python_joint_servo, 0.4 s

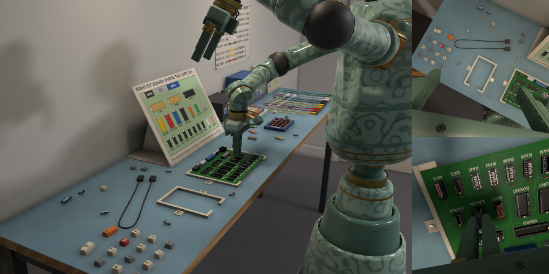R joints 70 3 -92 74 -144 97 59, 448 34 36, 0 -1 -100, 25 97 -1, 6. L joints 123 66 -91 111 125 -116 82, 490 356 419, 42 11 -90, 2 -99 -11, 110. Torso joints 344. Base. Camera 233 1349 574, 23 -91 -34, -97 -24 0
right.servo_j([1.228, 0.050, -1.599, 1.290, -2.517, 1.687, 1.023])
right.gripper.move(0.006)
left.servo_j([2.143, 1.152, -1.584, 1.934, 2.184, -2.030, 1.423])
left.gripper.move(0.110)
torso.move(0.344)
base.move(0.000, 0.000, 0.000)

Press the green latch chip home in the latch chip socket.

right.servo_j([1.216, 0.043, -1.601, 1.269, -2.519, 1.673, 1.019])
right.gripper.move(0.000)
base.move(0.000, 0.000, -0.001)
